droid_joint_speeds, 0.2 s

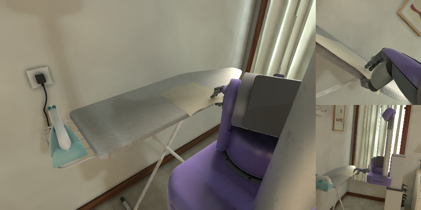R joints 66 62 30 93 -66 -114, 454 -392 883, 70 4 -71, 71 -3 70, 28, tips 15 23 122, 21 65 123, 4 67 123, -12 67 119, -28 73 108. Torso joints 685. Camera -68 368 1386, 68 -51 -52, -61 -79 -2

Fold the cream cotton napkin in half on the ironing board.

[-0.02, 0.07, -0.025, -0.16, 0.10, 0.15, 0.80, 0.000, 0.029, 0.000, 0.000, -0.005, -0.002, 0.000, 0.000, 0.000, 0.000, 0.000, 0.000, 0.000, -0.009, -0.001, 0.000]
